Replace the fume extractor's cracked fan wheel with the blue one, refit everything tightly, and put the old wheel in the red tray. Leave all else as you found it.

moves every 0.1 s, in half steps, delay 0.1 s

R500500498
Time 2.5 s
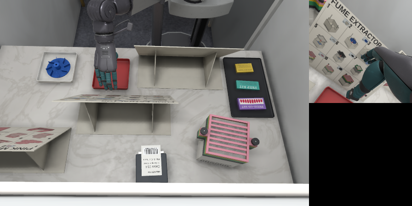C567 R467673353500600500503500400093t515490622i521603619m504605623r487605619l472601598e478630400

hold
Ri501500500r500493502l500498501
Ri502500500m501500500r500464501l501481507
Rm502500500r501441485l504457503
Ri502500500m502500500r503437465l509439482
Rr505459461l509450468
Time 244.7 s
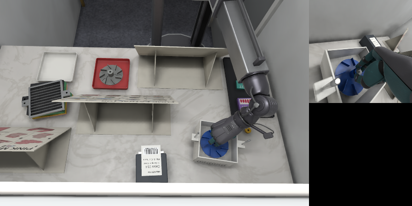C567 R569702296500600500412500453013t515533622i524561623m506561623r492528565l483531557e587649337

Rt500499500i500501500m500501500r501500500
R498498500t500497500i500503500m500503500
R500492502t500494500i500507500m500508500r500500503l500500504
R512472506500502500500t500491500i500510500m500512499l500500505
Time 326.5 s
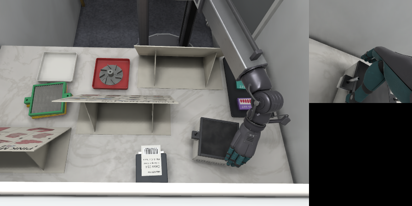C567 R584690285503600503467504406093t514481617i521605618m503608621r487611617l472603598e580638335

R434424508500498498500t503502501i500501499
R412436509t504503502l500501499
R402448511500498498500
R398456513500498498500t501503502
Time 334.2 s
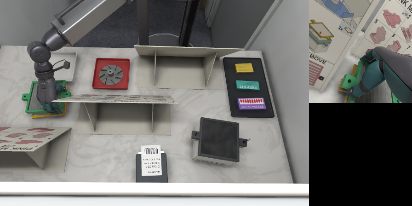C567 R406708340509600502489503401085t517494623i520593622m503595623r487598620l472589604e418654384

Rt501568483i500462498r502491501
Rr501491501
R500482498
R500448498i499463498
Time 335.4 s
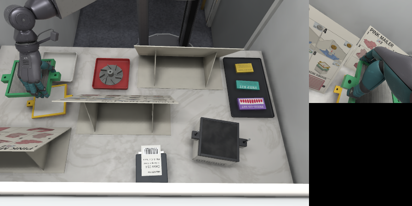C567 R410666341508600501487502401084t515494623i521593622m504595623r488598619l472589604e423620386

R572424506502506502500
R588442499502506502500
R598456489t503566484i499465498
R603466479500504502500t502565485i499465499m501477498
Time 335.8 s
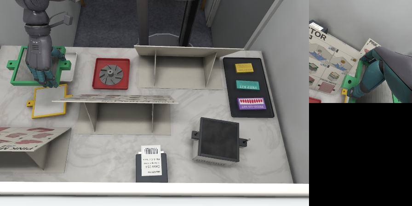C567 R427651341506600502482503402084t515494623i522592622m504595623r488598619l472589604e438606387

R603470473
R601476467t502563487i499467499m501478498r500490501
R601478463502500500500t503565485i498465499m500477498
R601480461t503567484i498463499m500476498r500489502
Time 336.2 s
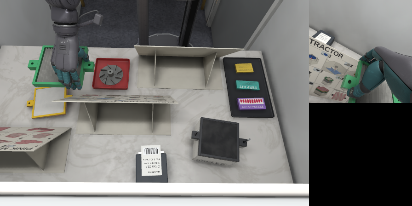C567 R449645336505600502481503402085t515494623i522593622m504595623r488598619l472589604e459601384

R601482461500500502500
R599482459
R599482459
R601484457
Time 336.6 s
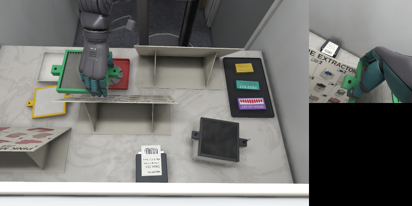C567 R471641327504600502480503402084t515494623i521592622m504595623r487598620l472589604e478597377

R601484459500502500500
R599482459
R599484459
R599486459
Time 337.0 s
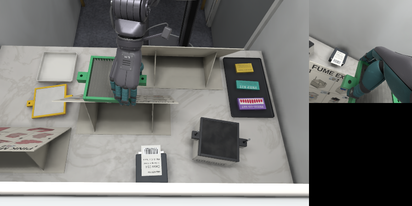C567 R493637319504600502479503402084t515494623i521592622m504595623r487598620l472589604e497594370

R599490459502500502500
R601494459
R601498459500502500500
R601502461
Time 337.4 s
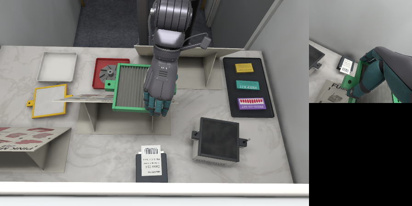C567 R515635310503600503479504402084t515494623i521592622m504595623r487598620l472589604e516592361

R601506461500502502500
R601510461500504502500
R601514461
R597520463500504500500
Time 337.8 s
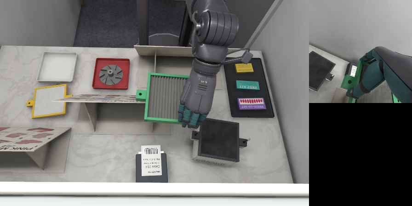C567 R538637302502600503476504403084t515494623i521592622m504595623r487598620l472589604e536592353

R597524463500504502500
R597526463500504502500
R595532465500504500500
R593540467500504500500
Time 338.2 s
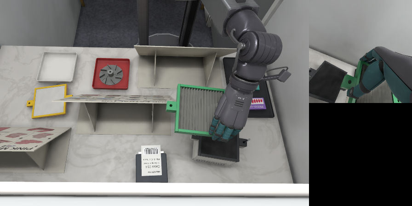C567 R559643294501600503473504404084t515494623i521592622m504595623r487598620l472589604e556596345

R589548467500504500500
R583558469500504502500
R571570474500504502500
R555582480
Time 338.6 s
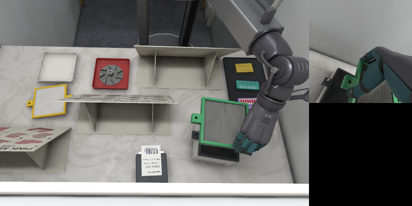C567 R579655287500600504470504405084t515494623i521592622m504595623r487598620l472589604e574605337

R532584487500502500500
R516574495
R504550498
R498522500
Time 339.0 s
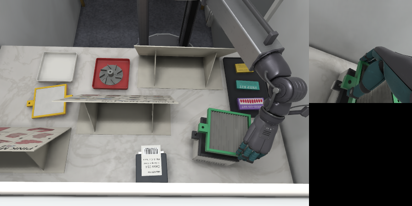C567 R586672285500600504469504405084t515494623i521592622m504595623r487598620l472589604e583621334

hold
hold
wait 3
R494498500
hold
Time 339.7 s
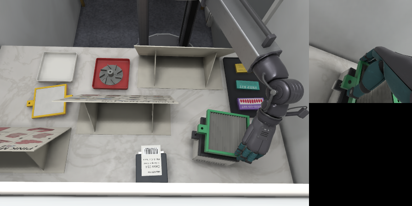C567 R585673285500600504469504405084t515494623i521592622m504595623r487598620l472589604e583623334

hold
R498498500t502567484i500463498
hold
hold
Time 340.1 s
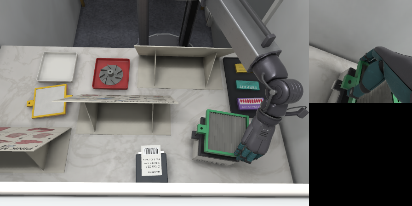C567 R585673285500600504469504405084t515494623i521592622m504595623r487598620l472589604e582623334

R496504500500502500500
R496510500500504498500
R496512500
R498508500
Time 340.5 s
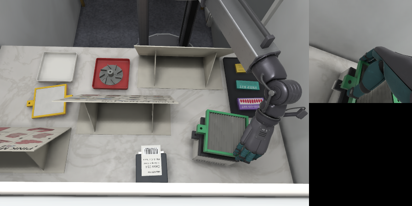C567 R585675285501600504467504406084t515494623i522592622m504595623r488598620l472589604e582624335

R498508500
R498508500
R496506500498500496500
R496502500498500494500
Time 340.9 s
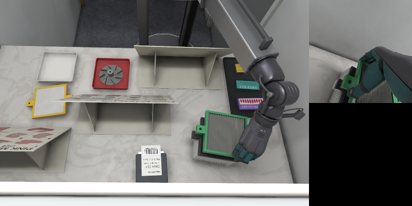C567 R585677285502600503467504406084t515494623i522592622m504595623r488598620l472589604e582626335

R496502500500500494500
R496502500500500494500
hold
hold
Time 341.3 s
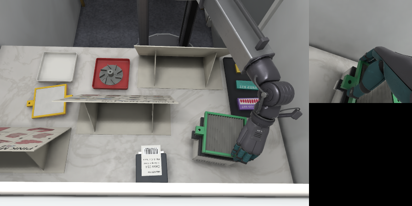C567 R585677285506600503467505406084t515494623i522592622m504595623r488598620l472589604e580627335

hold
R496506500500500502500
R496512498
R500510496
R502506498
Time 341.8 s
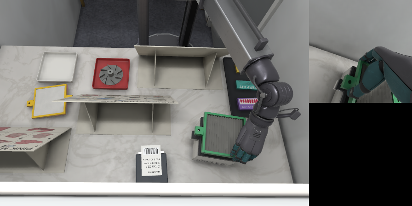C567 R584679285506600502467504406084t515494623i522592622m504595623r488598620l472589604e579628335

R502502502500502500500
R500502504t503566484m501476497
R496500504
R492502502
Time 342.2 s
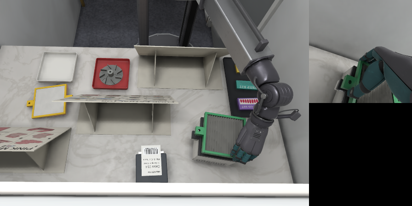C567 R585680285506600502466504406084t514494623i522592622m504595623r488598620l472589604e580629335

R492502498
R496502496500498500500
R500506498
R500508500
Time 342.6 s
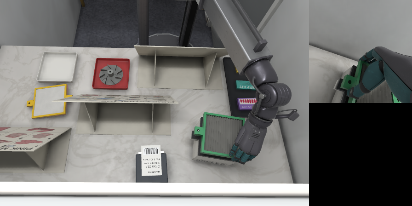C567 R584680285506600502467504406084t515494623i522592622m504595623r488598620l472589604e579630335

R500506500
hold
hold
hold
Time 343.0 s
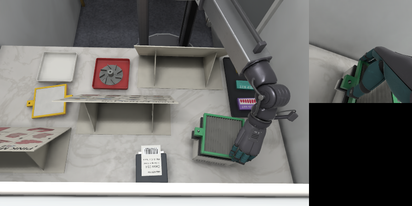C567 R585682285506600502467504406084t515494623i522592622m504595623r488598620l472589604e580631335

R498510500
R498524500
R498530500
R498526500500498500500
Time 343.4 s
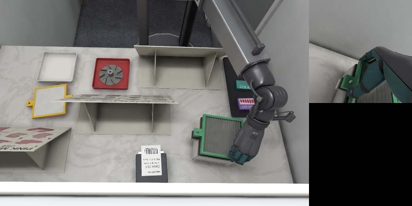C567 R585685285506600502467504406084t515494623i522592622m504595623r488598620l472589604e580633335

R498516500
hold
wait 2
Rt500535499i499482501m501488500r500494501
R498500498t501500500i501500500m500499500r501500500
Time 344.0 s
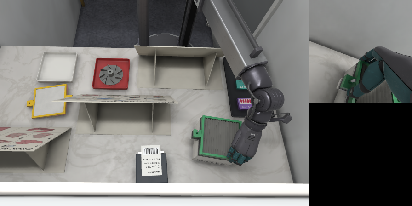C567 R585688285506600502468504405084t515494623i522592622m504595623r488598620l472589604e580637335

Rt500499500i500501500m500501500r500501500
R498498500l500501500
Rt499501500m500501500r500501500l500502499
Rt499501499i500501500m500501500r500502500
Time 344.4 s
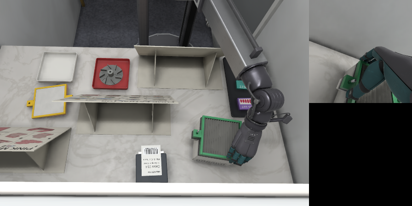C567 R585688285506600502468504405090t516490622i522594622m504596623r488599620l472589604e580637335

R498498500t499496497i500504499m500506500r500503501l500505498
R496492500t500490494i500512496m500512498r500509498l500509496
R486464502t498488494i500515494m500512497r500509497l500510495
R470438503500500498500t499493496i499510495l500510494
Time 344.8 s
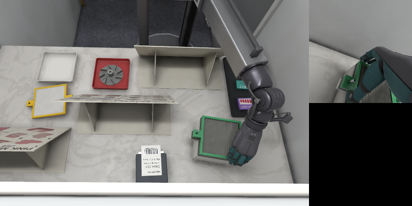C567 R584687285506600502468504405093t516484619i522602620m504604622r488605619l472596601e580636335

R444434508t500499499
R418440511t502502501l500505497
R402450513500498500500t502502502l500503498
R396458513t501502502
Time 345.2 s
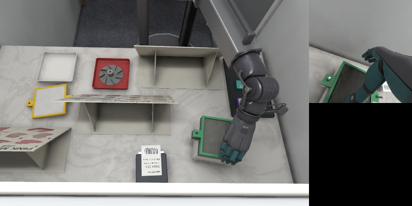C567 R571673287507600502468504405093t516481617i521608616m504610620r488610617l472605596e569625337

R396460513500498498500t500503502
R396462513500498498500t499503501
R396462513500498500500t499502501
R396460513500498500500
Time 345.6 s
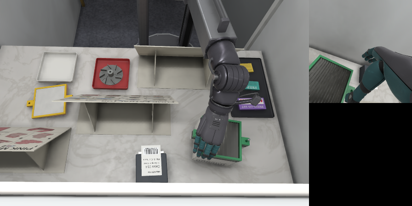C567 R548664290507600502470504405093t516484619i521609616m504610620r488610617l472606595e549617341

R398462513
R395462515500498500500
R395464515
R395468515500498500500
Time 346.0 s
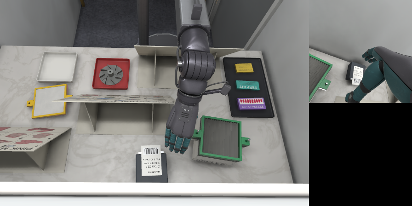C567 R526656293508600502471504404093t515485619i521609616m504610620r488610617l472606595e530610344

R393470516500498498500
R391474518500498498500
R393478518500498500500
R393482518500498500500
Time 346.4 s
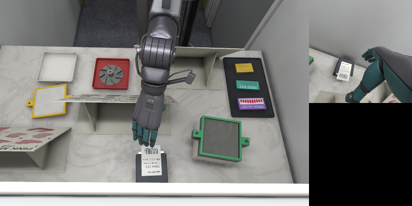C567 R503650297509600501473504404093t515485619i521609616m504610620r488610617l472606595e509604348

R393488520500496500500
R391492524
R393498524500498500500
R393502524500496498500
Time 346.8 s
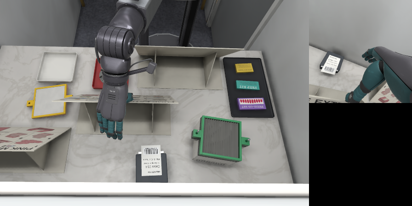C567 R480647302509600501475504403093t515485619i521609616m504610620r488610617l472606595e488602352

R393506526
R395508527500496500500
R393510528500496500500
R393512528500496500500
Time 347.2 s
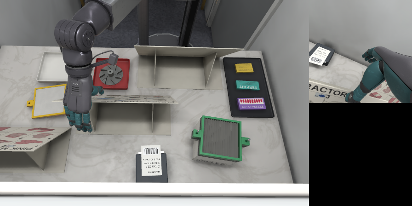C567 R457649308510599502479504402093t515485619i521609616m504610620r488610617l472606595e467603356

R395514529
R397518529500498500500
R401526531500496498500
R403536535500496498500
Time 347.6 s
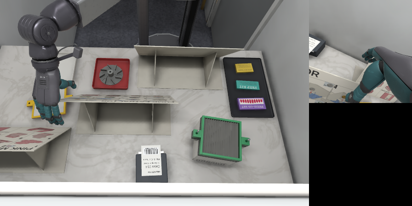C567 R434652314511599501481504402093t515485619i521609616m504610620r488610617l472606595e446605361

R411548537500496500500
R421562539500496500500
R435574540500496500500
R449584540500496500500
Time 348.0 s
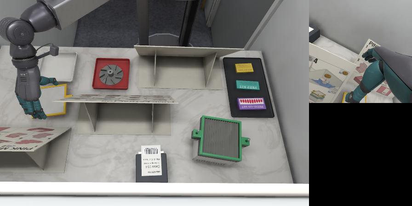C567 R415664323512599502485503401093t515485619i521609616m504610620r488610617l472606595e427614368

R467592539500496498500
R479598537500496498500
R487602540500496500500
R491602538500496500500
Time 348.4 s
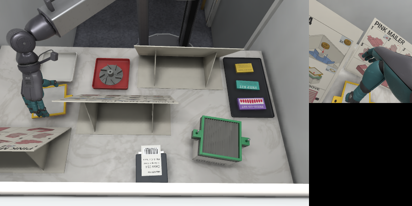C567 R408685331513599502488503401093t515485619i521609616m504610620r488610617l472606595e419632376

R493602536
R493596534500498498500
R495586526
R496568514500498500500
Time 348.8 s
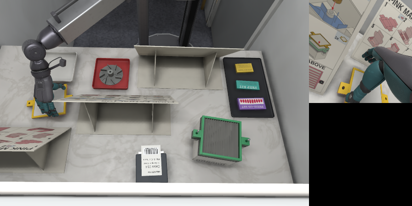C567 R406706339514599502490503401093t515485619i521609616m504610620r488610617l472606595e416651383

R498538506
hold
hold
R502498498
hold
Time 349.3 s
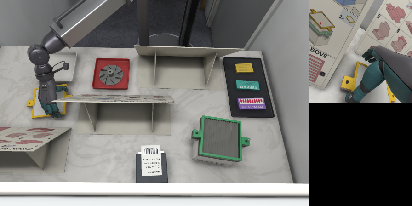C567 R406713341514599502491503400093t515485619i521609616m504610620r488610617l472606595e415659385

hold
R504500498
hold
hold
R502500498
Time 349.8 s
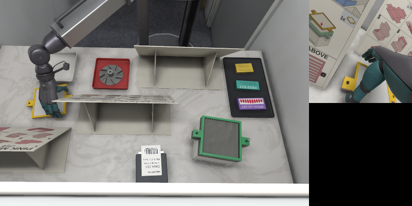C567 R406713340514599502491503400093t515485619i521609616m504610620r488610617l472606595e416659385

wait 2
R498518496500504502500
R494534494500506502500
R496528494
hold
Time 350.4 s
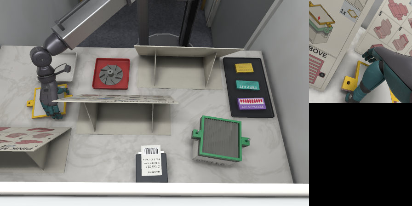C567 R406717340514599501488503401093t515485619i521609616m504610620r488610617l472606595e416662384

hold
R502498500
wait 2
Rt500504502i500499501m500497502r500496502l500494504
Rt500508503i500495503m500494503r500493503l500492505
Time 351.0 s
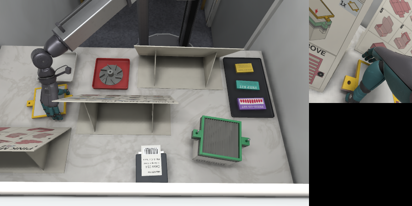C567 R405718340513599501488503401093t515485619i521609616m504610620r488610617l472606595e416663384

Rt500511502i500492504m500491502r500490502l500490506
Rt500511501i500490504m500489501r499489501l500496502
Rt500505500i500491503m500494500r499497500l500497501
Rt500493498i500493502m500494500r500501500l500498501
